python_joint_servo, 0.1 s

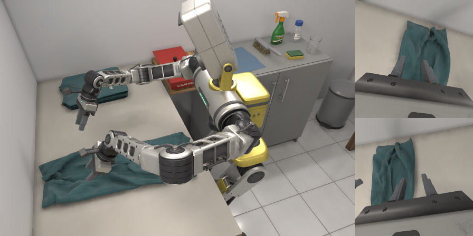R joints 64 31 -45 86 -122 85 24, 601 -154 925, 47 27 -84, 29 -95 -14, 41. L joints 111 27 -121 97 -111 48 83, 574 88 900, 59 -13 -80, -3 -99 14, 43. Torso joints 328. Base. Camera 415 777 1748, -18 -71 -68, -97 26 -1
right.servo_j([1.121, 0.543, -0.793, 1.508, -2.133, 1.476, 0.427])
right.gripper.move(0.041)
left.servo_j([1.936, 0.475, -2.108, 1.700, -1.930, 0.846, 1.456])
left.gripper.move(0.043)
torso.move(0.328)
base.move(0.000, 0.000, 0.000)

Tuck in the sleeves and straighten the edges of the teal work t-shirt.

left.servo_j([1.946, 0.567, -2.113, 1.677, -1.974, 0.757, 1.337])
left.gripper.move(0.046)
